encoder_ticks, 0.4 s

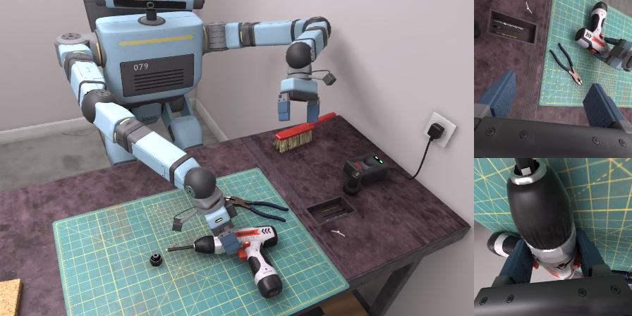R joints 93 1 -104 28 -72 54 -57, 918 -66 937, 46 29 -84, -89 21 -41, 60. L joints 112 39 -97 87 88 -63 55, 747 218 1141, 59 -23 -77, -2 -96 27, 94. Torso joints 174. Camera 1441 -378 1712, -66 39 -64, 44 89 9
3104,2059,870,2363,1223,2658,1394,60,3320,2496,949,3038,3045,1327,2675,94,174

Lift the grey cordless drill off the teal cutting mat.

3150,2181,834,2608,1180,2620,1510,50,3321,2497,949,3040,3044,1327,2676,94,174
